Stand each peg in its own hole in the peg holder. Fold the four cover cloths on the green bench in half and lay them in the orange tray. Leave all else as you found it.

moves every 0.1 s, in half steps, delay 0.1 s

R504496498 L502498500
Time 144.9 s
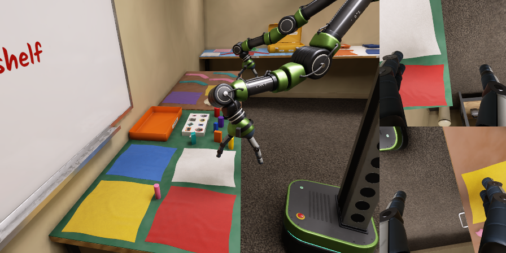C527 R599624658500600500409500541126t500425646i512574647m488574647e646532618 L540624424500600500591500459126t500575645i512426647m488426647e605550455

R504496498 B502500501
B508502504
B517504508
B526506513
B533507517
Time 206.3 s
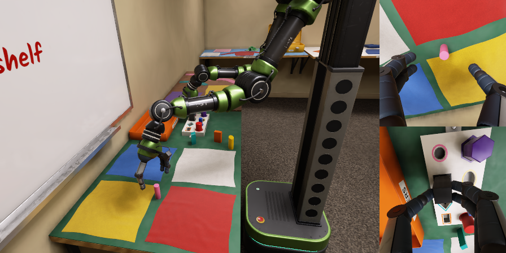C527 R497637559502600500598498480025t500479645i512521646m488521646e598580573 L463633411500600500440500420091t500555645i512447647m488447647e556569453

R502512502
R502510502
R502510502
R502508502
R502508502
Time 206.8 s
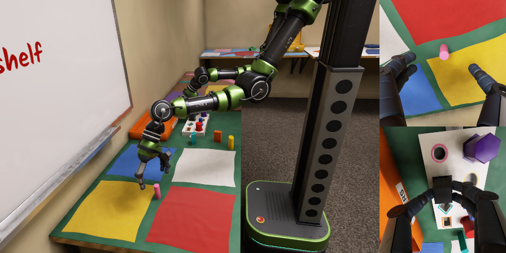C527 R497640559502600500598498480025t500479645i512521646m488521646e598580573 L463633411500600500440500420091t500555645i512447647m488447647e556569453

R502506502
R502506502
R502508502
hold
R500500502
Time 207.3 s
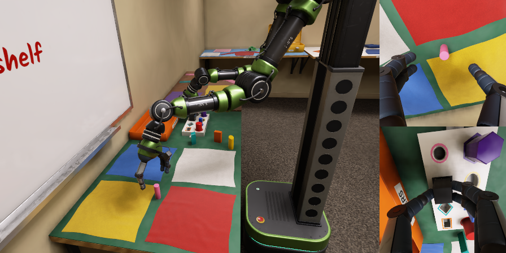C527 R497641559502600500598498480025t500479645i512521646m488521646e598580573 L463632411500600500440500420091t500555645i512447647m488447647e555568453

R502498502
hold
R502500502
hold
hold
Rt500511497i500489497m500490497
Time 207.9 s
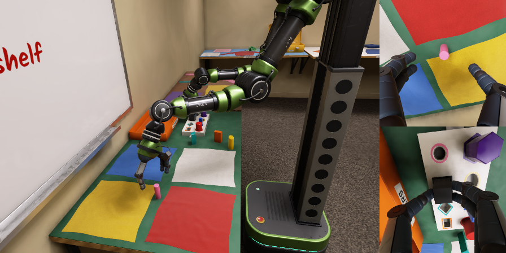C527 R497641559502600500598498480025t500479645i512521646m488521646e598580573 L463633411500600500440500420091t500555645i512447647m488447647e555568453

Rt500504499i500496499m500496499
Rt500499500i500501500m500501500
Rt500498500i500502500m500502500
Rt500497500i500503500m500503500
Rt500496500i500504500m500504500
Rt500493500i500507500m500507500
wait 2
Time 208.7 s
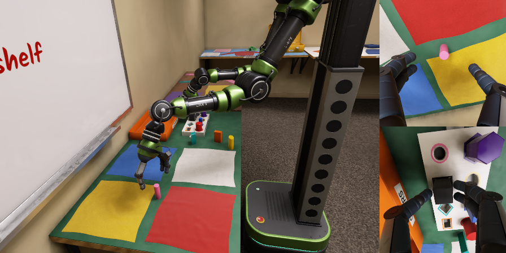C527 R497641559502600500598498480039t500472645i512527647m488528647e598580573 L463633411500600500440500420091t500555645i512447647m488447647e555569453

hold
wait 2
R502494502
R502486502
R502472502
R503460504
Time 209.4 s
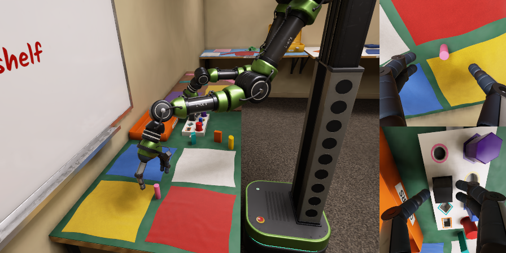C527 R497640559502600500598498480044t500470645i512530647m488530647e598580573 L463633411500600500440500420091t500555645i512447647m488447647e556569453

R508452509500504498500
R512448520500506500500
R524452538500512500500
R534460558500518500500
R548468578500526500500
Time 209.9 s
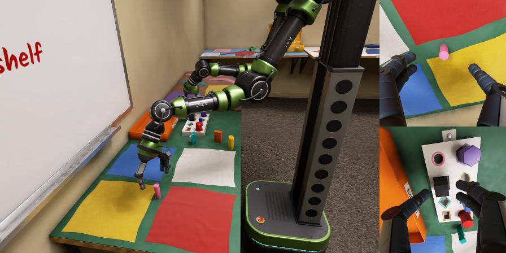C527 R499631563502600500597498476044t500470645i512530647m488530647e600581573 L463633411500600500440500420091t500555645i512447647m488447647e556569453

R557476593500532500500
R561480600500534500500
R562482604500534500500
R562482604500534500500
R562482604502534500500
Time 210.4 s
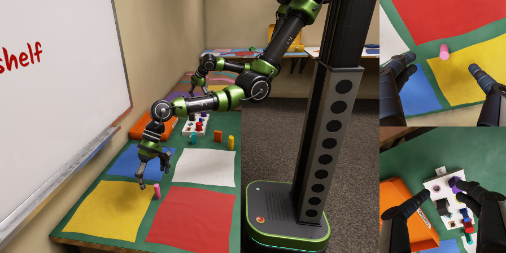C527 R510626582501600499589498455044t500470645i512530647m488530647e610583577 L463633411500600500440500420091t500555645i512447647m488447647e556568453

R563480604502534500500
R563480604502534500500
R563482604502534500500
R562482604502536500500
R562482604502536500500
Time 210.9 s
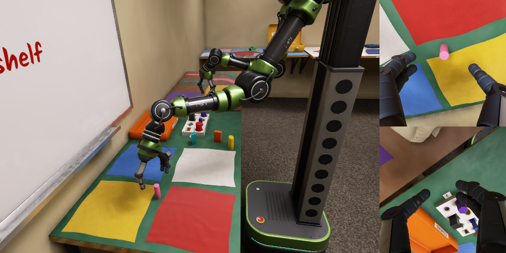C527 R523622603501600499576499434044t500470645i512530647m488530647e619584580 L463633411500600500440500420091t500555645i512447647m488447647e555568453

R561482602502534500500
R558484595502532500500
R551486584502528500500
R539488564502522500500
R527490546502514500500
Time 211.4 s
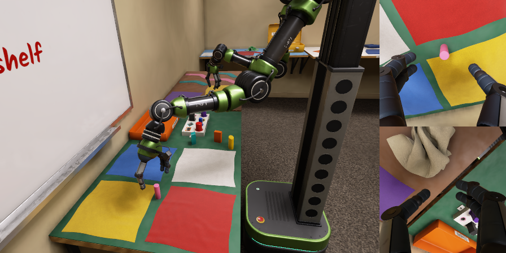C527 R534619623500600499558499419044t500470645i512530647m488530647e623585580 L463632411500600500440500420091t500555645i512447647m488447647e555568453

R517494525
hold
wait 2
Lt500498501
L504500499t500496501i500503500m500503500
L504502497t500494500
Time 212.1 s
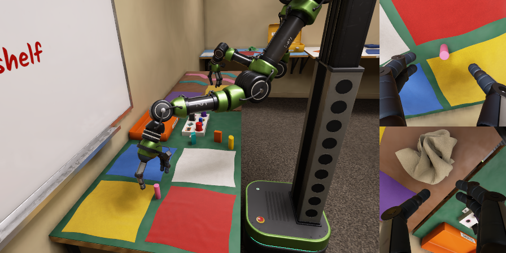C527 R537618627501600500555499416044t500470645i512530647m488530647e623585580 L463632411500600500440500420090t500554646i512447647m488447647e555568453

L504506497t500497500
L503506495t500496500i500504500m500504500
L503508495t500489500i500510500m500510500
L503508495t500497500i500505500m500505500
L503508495t500494500i500505500m500505500
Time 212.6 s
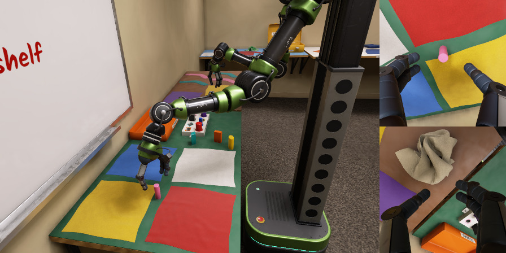C527 R537618627501600500555499416044t500470645i512530647m488530647e623585580 L463634410500600500440500420070t500543646i512456647m488456647e555568452

L503508495t500487498i500510499m500510499
L503508495t500498500i500502500m500502500
L504508497t500492499i500507500m500507500
L504508497t500502500i500501500m500501500
L504510499t500501500
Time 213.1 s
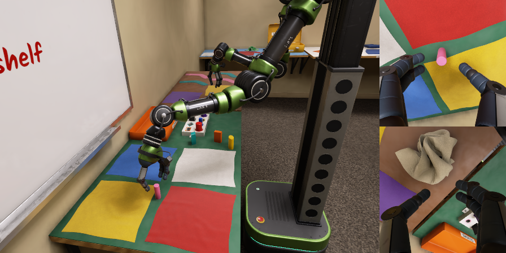C527 R537618627501600500555499416044t500470645i512530647m488530647e623585580 L463636409500600500440500420057t500536645i512462647m488462647e555568452

L504512499t500500501i500502500m500502500
L502514500t500496500i500503500m500503500
L502514500t500497500
L502514502t500496500i500504500m500504500
L502514502t500490498i500509499m500509499
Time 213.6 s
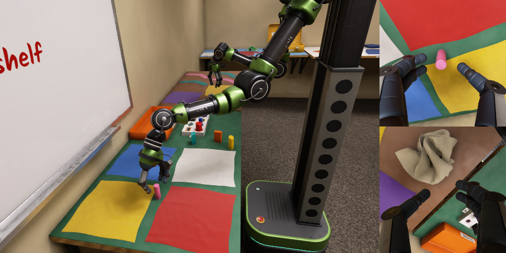C527 R537618627501600500555499416044t500470645i512530647m488530647e623585580 L464639409500600500440500420052t500534645i512465646m488465646e555568452

L502512502t500499500i500501500m500501500
L502512502t500493499i500506499m500506499
L502508500t500502501i500499500m500499500
L502506500t500497500i500503500m500503500
Lt500503501i500500501m500500501
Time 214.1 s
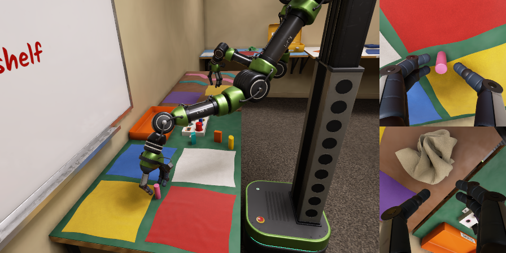C527 R537618627501600500555499416044t500470645i512530647m488530647e623585580 L464642409500600500440500420040t500528645i512471646m488471646e554567451

L502500502
hold
Lt500501500
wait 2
Lt500495500i500505500m500505500
hold
Lt500495500i500505500m500505500
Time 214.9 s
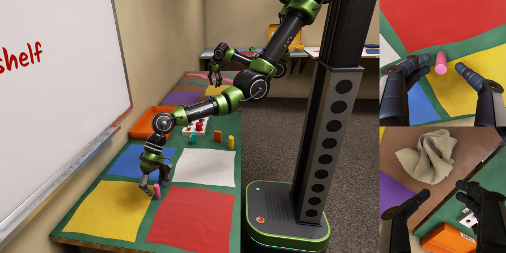C527 R537618627501600500555499416044t500470645i512530647m488530647e623585580 L464643409500600500440500420041t500529645i512472647m488472647e554567451

Lt500495500i500505500m500505500
Lt500495500i500505500m500505500
Lt500495500i500505500m500505500
Lt500495500i500505500m500505500
Lt500495500i500505500m500505500
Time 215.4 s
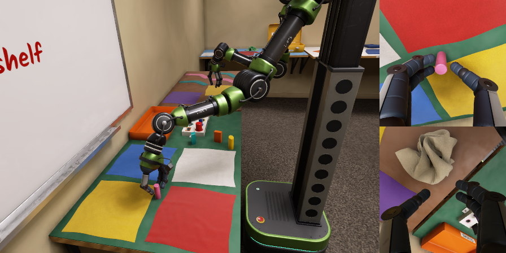C527 R537618627501600500555499416044t500470645i512530647m488530647e623585580 L464643409500600500440500420025t500521645i512480647m488480647e554567451

Lt500495500i500505500m500505500
Lt500495500i500506500m500506500
Lt500495500i500506500m500506500
Lt500499500i500501500m500501500
Lt500495498i500504498m500504498
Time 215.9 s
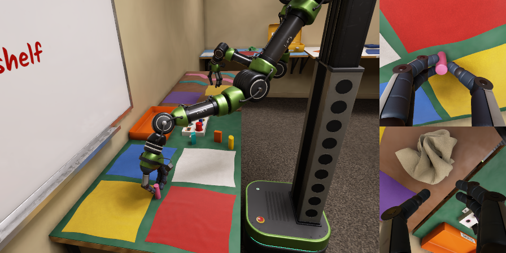C527 R537618627501600500555499416044t500470645i512530647m488530647e623585580 L464643409500600500440500420012t500515646i512486647m488486647e554567451

Lt500490495i500507496m500508496
Lt500487494i500510496m500510496
hold
Li500510496m500510496
hold
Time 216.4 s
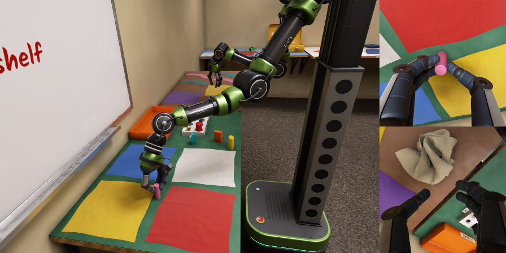C527 R537618627501600500555499416044t500470645i512530647m488530647e623585580 L464643409500600500440500420010t500513645i512487646m488486647e554567451

Lm500511496
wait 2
L502490502
L502480502
L502462502
L502446500
L502430502
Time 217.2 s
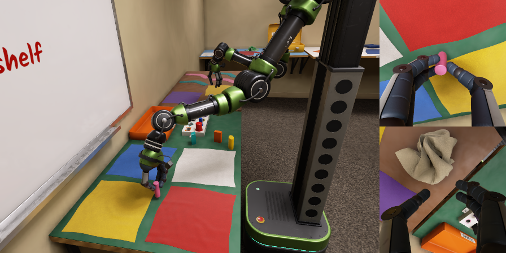C527 R537618627501600500555499416044t500470645i512530647m488530647e623585580 L464639409500600500440500420010t500513645i512487646m488487647e554568452

L503420504
L505422517500502498500
L511430535500504498500
L516450562500506498500
L523466587500508500500
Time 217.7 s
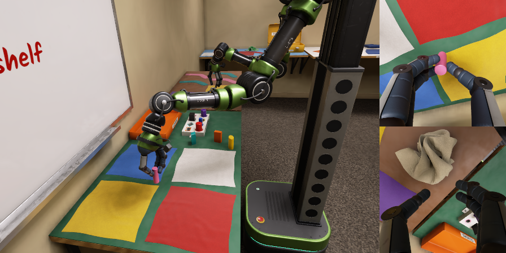C527 R537618627501600500555499416044t500470645i512530647m488530647e623585580 L464625412500600500439500421010t500513645i512487646m488487647e557569453

L528482611500508500500
L531492624500510500500
L532498630500510500500
L532500632502510500500
L534498632502510500500
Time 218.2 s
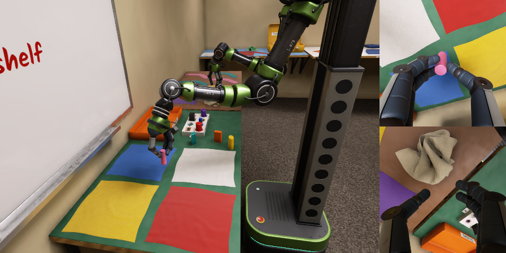C527 R537618627501600500555499416044t500470645i512530647m488530647e623585580 L470622435500600499434499425010t500513645i512487646m488487647e565575462

L534498632502510500500
L534498632500510498500
L532500632500510498500
L532498630500512500500
L534500632502512500500
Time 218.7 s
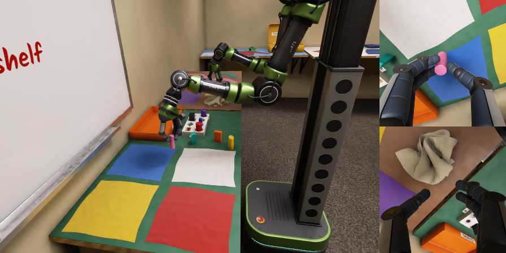C527 R537618627501600500555499416044t500470645i512530647m488530647e623585580 L476622463500600499429499430010t500513645i512487646m488487647e574579471

L532498630502510500500
L534500630502510500500
L532498628
L532498628502506500500
L529498627
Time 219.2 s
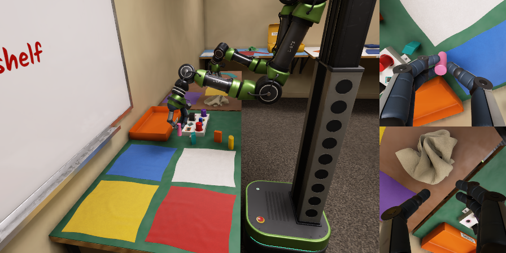C527 R537618627501600500555499416044t500470645i512530647m488530647e623585580 L483622490500600499424499435010t500513645i512487646m488487647e578580477

L529500625
L529500623
L529500623
L529498623
L529498623
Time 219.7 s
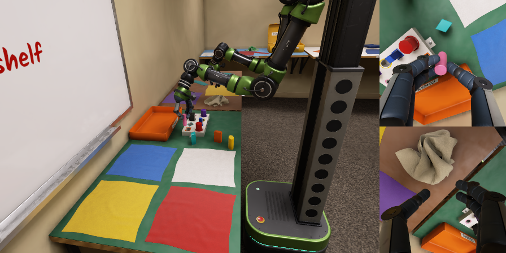C527 R537618627501600500555499416044t500470645i512530647m488530647e623585580 L488622516500600500424500435010t500513645i512487646m488487647e577579485

L528498621
L528498621
L528498621
L529498623
L529498623
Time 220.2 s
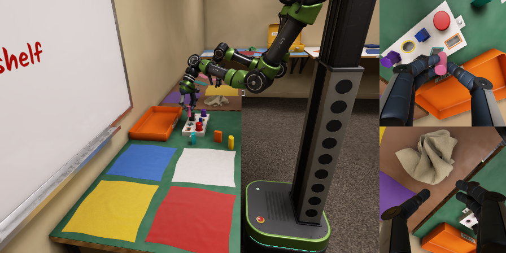C527 R537618627501600500555499416044t500470645i512530647m488530647e623585580 L494622541500600500424500435010t500513645i512487646m488487647e574575496

L528498621
L529500617
L528502609
L522510591
L516520570
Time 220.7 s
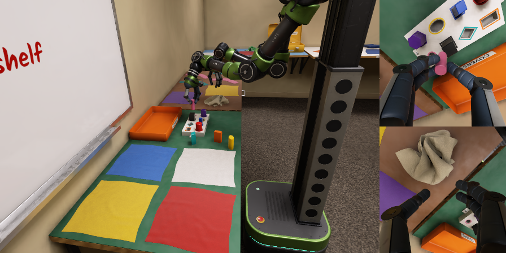C527 R537618627501600500555499416044t500470645i512530647m488530647e623585580 L499622566500600500424500435010t500513645i512487646m488487647e570568510

L511532543
L506540521
L503544505
L502540500
L504532497
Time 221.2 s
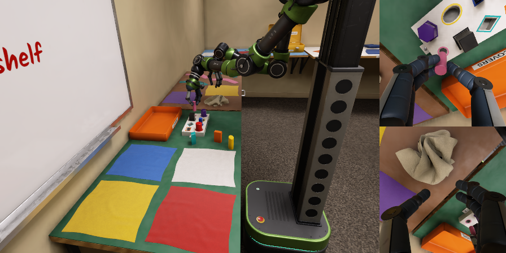C527 R537618627501600500555499416044t500470645i512530647m488530647e623585580 L501630574500600500424500436010t500513645i512487646m488487647e568563518

L502520498
L502510498t500490496m500512495
hold
hold
hold
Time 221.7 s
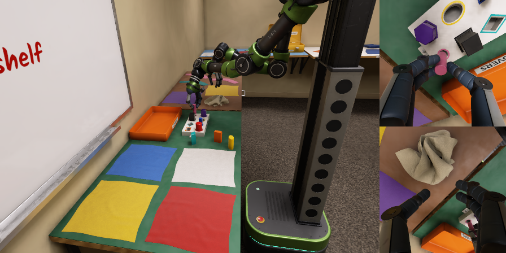C527 R537618627501600500555499416044t500470645i512530647m488530647e623585580 L501634574500600500424500436010t500513645i512487646m488487646e567562518

hold
hold
L501500496
L501500494
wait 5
L501500496502500500500
L499504496
